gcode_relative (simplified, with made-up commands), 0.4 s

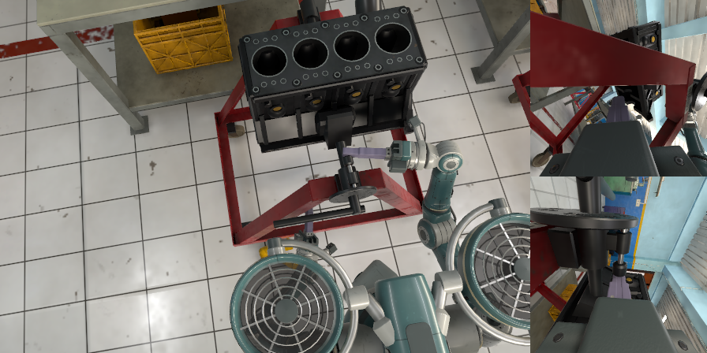R 472 44 757, 25 97 -5, 0 5 100, 0. L 427 133 486, 85 -18 49, -52 -16 84, 0. Camera 160 241 1690, 30 1 -96, -16 -98 -6

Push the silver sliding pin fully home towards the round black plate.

T1 G91 G1 X-2.9 Y-5.3 Z-11.7 A-0.2 B1.5 C-2.2 S5.0
T2 G91 G1 X-4.7 Y-0.5 Z-1.7
